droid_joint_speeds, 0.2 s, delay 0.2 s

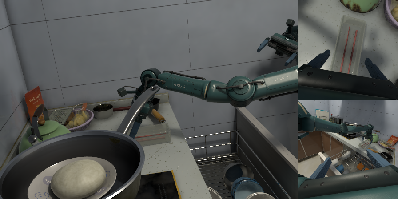R joints 27 0 -19 138 66 -89 145, 314 50 1020, 10 97 -24, 92 0 39, 110. L joints 72 38 -32 34 31 -77 29, 645 571 858, 34 30 -89, 70 -71 3, 108. Torso joints 283. Camera -112 1316 1385, 61 -70 -37, -78 -62 -11

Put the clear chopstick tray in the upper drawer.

[0.00, 0.00, 0.00, 0.00, 0.00, 0.00, 0.00, 0.00, -0.11, -0.03, 0.01, -0.06, -0.02, 0.12, 0.05, 0.08, 0.000]
